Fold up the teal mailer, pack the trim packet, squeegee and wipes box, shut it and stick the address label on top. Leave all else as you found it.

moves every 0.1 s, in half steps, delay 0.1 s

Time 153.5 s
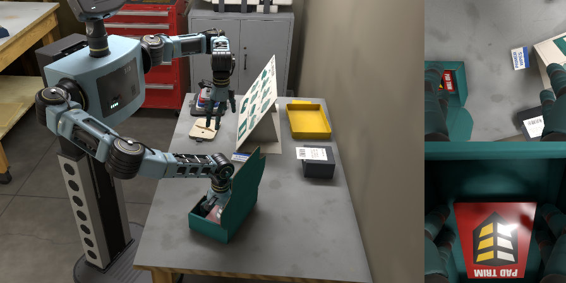C535 R503752501500600500414500551103t518441631i519559631m481559632r481441631e436668475 L505697574500600500549500587112t519566631i519434631m481434631r481566631e498654649

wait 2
R496496499
R496490499
R498474499
R498456499 L499496504
R498434499e499462484 L512482524
R496414499 L529468546
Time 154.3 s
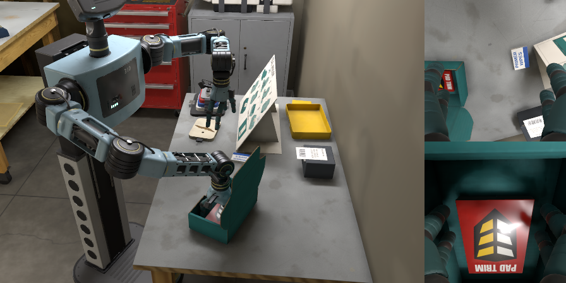C535 R503749501500600500414500551103t518441631i519559631m481559632r481441631e436667474 L505697574500600500549500587112t519566631i519434631m481434631r481566631e498654649

R497402500 L543454563
R492396497 L549450572
R468390482 L551452576500504500500
R438388463e446440431 L553458578500508500500
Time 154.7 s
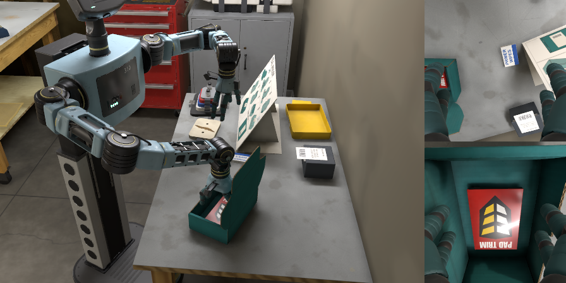C535 R503735501500600500414500551103t518441631i519559631m481559632r481441631e435659470 L511691582500600500550500587112t519566631i519434631m481434631r481566631e494651655

R413396442e424440418 L553468580501514498500e466490540
R398406426e406446415 L555476582501520498500e478494524
R390424413e393458420 L555484584501522498500e469498532
R387436403 L557486585502524501500e471494526
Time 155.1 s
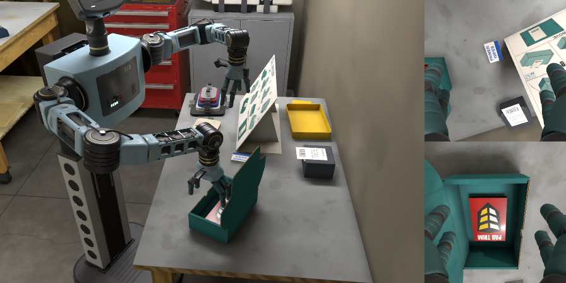C535 R492719494501600500414501551103t518441631i519559631m481559632r481441631e425650458 L520685595500600499555500584112t519566631i519434631m481434631r481566631e488649662

R385444397 L558486587500526500500
R391452399 L553486583500526500500
R418466426 L540490561501518498500
R450482456
